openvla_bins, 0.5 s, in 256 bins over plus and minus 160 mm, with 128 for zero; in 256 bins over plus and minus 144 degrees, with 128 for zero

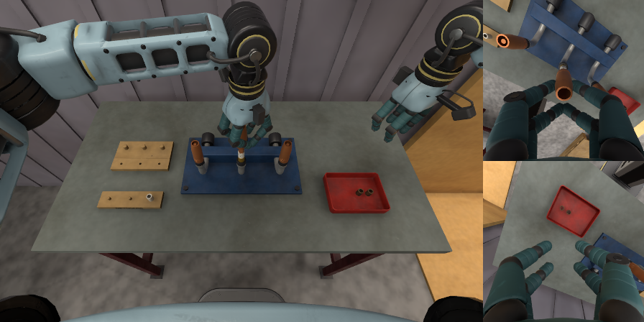R 337 -76 521, 0 55 84, -87 42 -27, 32, tips 19 -24 131, 19 24 131, -19 23 131, -19 -23 131. L 9 -49 501, 0 54 84, 86 -43 27, 16, tips 18 16 130, 19 -16 130, -19 -5 126, -19 5 126. Base. Head 0 57. Camera 630, 0 -55 -84

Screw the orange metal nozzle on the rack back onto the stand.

128 128 128 128 128 128 72 128 128 128 128 128 128 128 128 128 128 128 128 127 135 138 128 128 128 2 128 128 128 128 128 128 128 128 128 128 128 128 128 128 128 128 128
